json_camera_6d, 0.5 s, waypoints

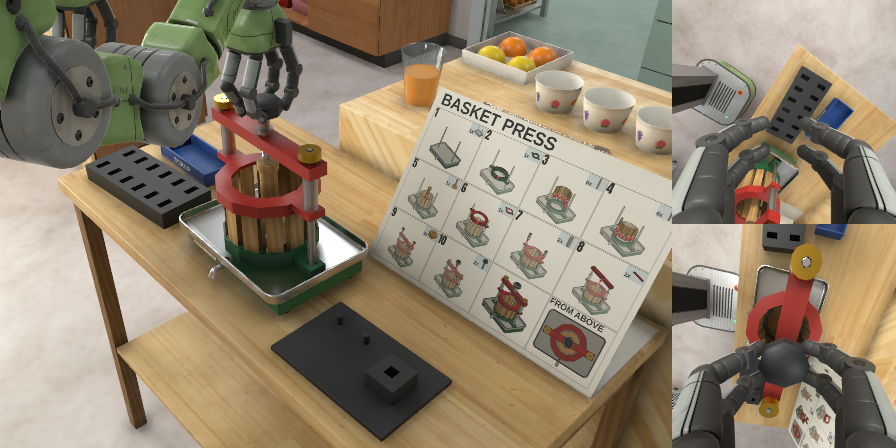R -105 -174 1011, 0 81 58, 58 -47 67, 37, tips 19 -26 145, 18 27 146, -18 26 145, -18 -26 145. L -406 -276 1147, -1 82 58, 26 -56 79, 32, tips 18 24 147, 18 -24 146, -18 -24 147, -18 24 147. Base. Camera 728, 1 -81 -58
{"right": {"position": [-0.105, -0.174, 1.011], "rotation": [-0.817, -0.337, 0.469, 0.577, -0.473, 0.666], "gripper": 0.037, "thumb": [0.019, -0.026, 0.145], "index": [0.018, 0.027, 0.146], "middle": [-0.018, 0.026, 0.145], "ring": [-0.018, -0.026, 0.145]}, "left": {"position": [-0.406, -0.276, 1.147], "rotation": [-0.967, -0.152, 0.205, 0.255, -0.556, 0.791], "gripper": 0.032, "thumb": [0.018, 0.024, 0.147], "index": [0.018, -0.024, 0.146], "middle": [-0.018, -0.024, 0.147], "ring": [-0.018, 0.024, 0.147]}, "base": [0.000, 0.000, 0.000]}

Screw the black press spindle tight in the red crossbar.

{"right": {"position": [-0.106, -0.174, 1.011], "rotation": [-0.103, -0.574, 0.812, 0.995, -0.058, 0.085], "gripper": 0.023, "thumb": [0.019, 0.004, 0.132], "index": [0.019, -0.016, 0.124], "middle": [-0.017, -0.014, 0.125], "ring": [-0.017, 0.015, 0.125]}, "left": {"position": [-0.407, -0.276, 1.146], "rotation": [-0.966, -0.153, 0.208, 0.258, -0.555, 0.791], "gripper": 0.032, "thumb": [0.018, 0.024, 0.147], "index": [0.018, -0.024, 0.146], "middle": [-0.018, -0.025, 0.147], "ring": [-0.018, 0.024, 0.147]}, "base": [0.000, 0.000, 0.000]}
